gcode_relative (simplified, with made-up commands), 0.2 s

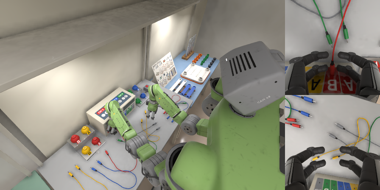R 443 -250 101, 0 0 -100, -26 97 0, 33, tips 18 -25 131, 18 24 131, -18 24 130, -18 -25 131. L 606 -14 40, 0 0 -100, 0 100 0, 20, tips 18 19 130, 18 -16 129, -18 -18 130, -18 18 130. Base. Camera 112 393 977, 41 -61 -68, -82 -58 3

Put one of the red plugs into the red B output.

T1 G91 G1 X0.5 Y0.0 Z-0.3 A0.0 B0.0 C0.0 S33.6
T2 G91 G1 X-2.4 Y0.1 Z8.7 A0.0 B0.0 C0.0 S37.3
T2 M100 (thumb) 0.0 -0.7 -0.7
T2 M100 (index) 0.0 0.3 0.0
T2 M100 (middle) 0.0 -0.3 0.0
T2 M100 (ring) 0.0 0.6 0.1
